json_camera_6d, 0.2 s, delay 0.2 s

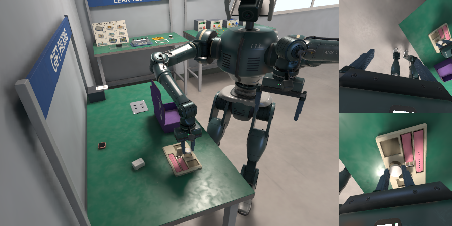R 84 165 993, 5 84 53, -95 21 -24, 32. L 354 -5 728, 6 85 53, -84 -24 48, 110. Base. Camera 718, -6 -85 -53
{"right": {"position": [0.084, 0.165, 0.993], "rotation": [0.314, 0.493, -0.812, -0.948, 0.210, -0.239], "gripper": 0.032}, "left": {"position": [0.354, -0.005, 0.728], "rotation": [-0.539, 0.471, -0.698, -0.840, -0.243, 0.485], "gripper": 0.110}, "base": [0.000, 0.000, 0.000]}

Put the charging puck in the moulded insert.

{"right": {"position": [0.086, 0.184, 1.006], "rotation": [0.314, 0.493, -0.812, -0.948, 0.210, -0.239], "gripper": 0.042}, "left": {"position": [0.354, -0.005, 0.728], "rotation": [-0.539, 0.471, -0.698, -0.840, -0.243, 0.485], "gripper": 0.110}, "base": [0.000, 0.000, 0.000]}
